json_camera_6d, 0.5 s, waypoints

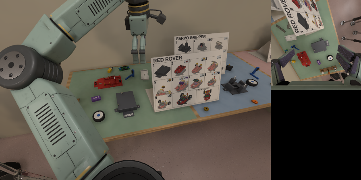R 26 -150 486, 10 65 75, -16 75 -64, 120. Base. Head -8 45. Camera 570, 0 -71 -71
{"arm": {"position": [0.026, -0.150, 0.486], "rotation": [0.982, 0.054, -0.178, -0.157, 0.755, -0.637], "gripper": 0.120}, "base": [0.000, 0.000, 0.000], "head": [-0.139, 0.784]}

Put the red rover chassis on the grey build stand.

{"arm": {"position": [0.027, -0.150, 0.486], "rotation": [0.983, 0.055, -0.177, -0.157, 0.755, -0.637], "gripper": 0.120}, "base": [0.002, 0.058, 0.060], "head": [-0.139, 0.784]}
